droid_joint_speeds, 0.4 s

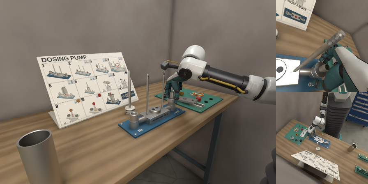R joints 5 6 99 -22 -80 50, 443 -343 888, 0 0 -100, 65 -76 0, 54, tips 14 13 124, 24 81 126, 6 82 125, -10 40 65, -22 39 59. Torso joints 443. Base. Camera 305 280 1133, 43 -84 -33, -89 -45 -1

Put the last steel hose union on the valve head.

[0.03, 0.06, 0.20, 0.08, -0.20, -0.12, 0.42, 0.000, 0.000, 0.000, 0.000, 0.000, 0.000, 0.000, 0.000, 0.000, 0.000, 0.000, 0.000, 0.000, 0.000, 0.000, 0.000, 0.000, 0.000, 0.000]
